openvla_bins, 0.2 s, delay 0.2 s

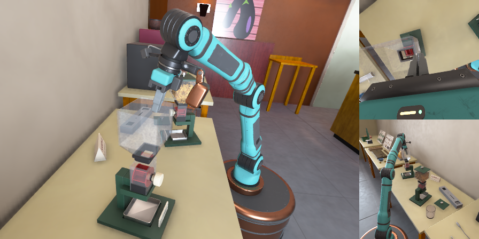R -70 -37 582, -33 82 46, 29 -38 88, 3. Camera 600, 9 -90 -42

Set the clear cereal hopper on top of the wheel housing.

128 128 128 128 128 128 1
